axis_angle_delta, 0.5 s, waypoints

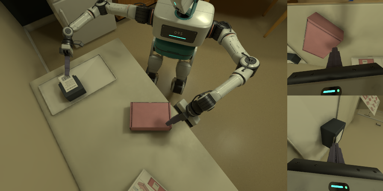R 498 -605 876, 90 25 -36, 27 33 90, 0. L 642 72 911, 28 -44 -86, 56 80 -23, 0. Base. Camera 885 -13 1808, -37 -9 -92, -27 96 1

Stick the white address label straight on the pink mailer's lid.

right position: 1.0 2.5 9.3; rotation: -0.17 0.09 -0.98 0.6; gripper: 0.0
left position: 0.0 0.0 0.0; gripper: 0.0
base: 0.0 0.0 0.0
